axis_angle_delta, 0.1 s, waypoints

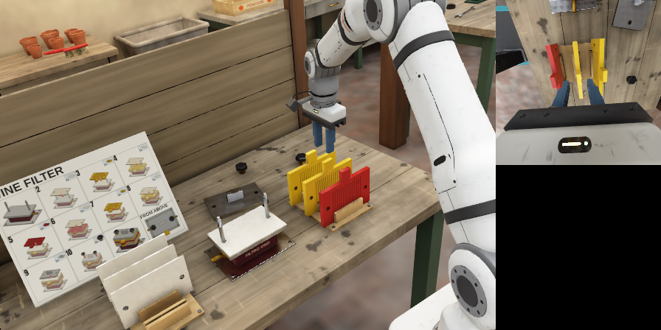R -103 -588 205, 0 -5 -100, 5 -100 5, 34. Base. Camera 498 213 771, -37 -78 -52, -86 49 -14

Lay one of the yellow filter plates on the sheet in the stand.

position: -0.9 -0.3 0.1; rotation: 0.96 -0.20 0.17 3.1
base: 0.0 0.0 0.0
